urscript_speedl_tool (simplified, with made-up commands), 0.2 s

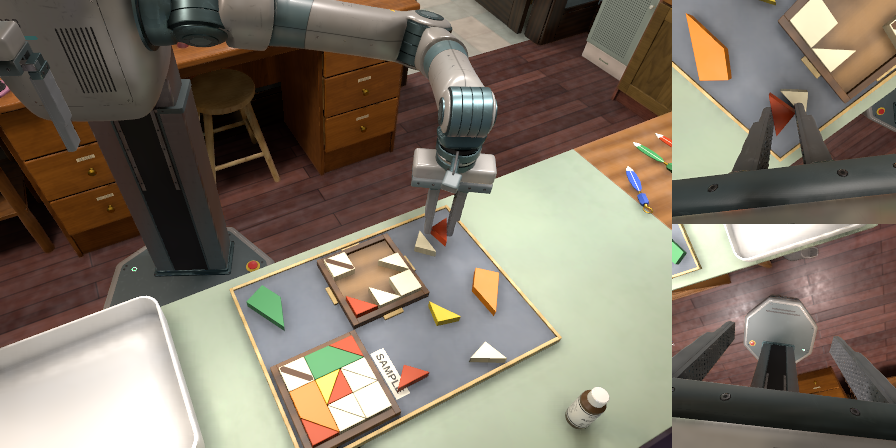R -444 457 546, 0 100 0, -100 0 -4, 128. L 193 701 595, 0 100 0, -99 0 14, 29. Base. Camera 776, 0 76 65, 100 0 0

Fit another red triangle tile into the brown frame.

right: speedl(in_tool([0.000, 0.000, 0.000, 0.00, 0.00, 0.00]), a=5)
right: rq_move(0)
left: speedl(in_tool([0.039, 0.095, 0.000, 0.01, 0.00, 1.82]), a=5)
left: rq_move(210)
set_base([0.000, 0.000, 0.00])
